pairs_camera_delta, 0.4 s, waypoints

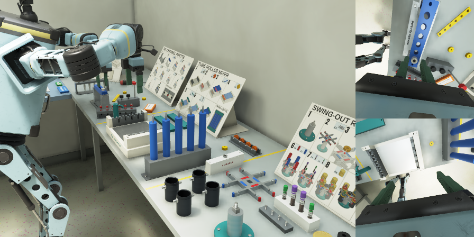R -173 -130 1409, 0 93 38, 45 34 -82, 110. L -417 -189 1957, 0 92 38, 87 -19 46, 30. Base. Camera 1508, 0 -93 -38

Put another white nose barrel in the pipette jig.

R: position x=-1 y=-1 z=+0 rotation rx=+0.0 ry=+0.1 rz=-0.1 | L: position x=-40 y=-36 z=+61 rotation rx=+0.1 ry=-18.1 rz=-7.4 | base forward=+0 left=+0 turn_left=+0.0
